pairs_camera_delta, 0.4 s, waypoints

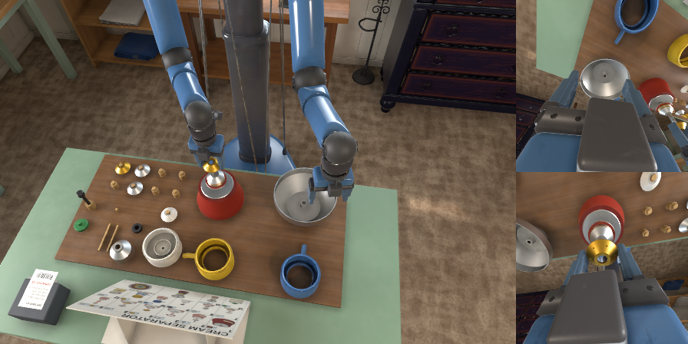R -145 -28 1164, 4 54 84, -98 -13 13, 57. L 193 68 1030, 4 55 84, -100 8 -1, 83. Base. Camera 1197, -4 -55 -84

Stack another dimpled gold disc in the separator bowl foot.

R: position x=+1 y=+14 z=+20 rotation rx=-0.1 ry=+0.0 rz=+0.0 grip=-10 | L: position x=+0 y=+0 z=+0 | base forward=+0 left=+0 turn_left=+0.0
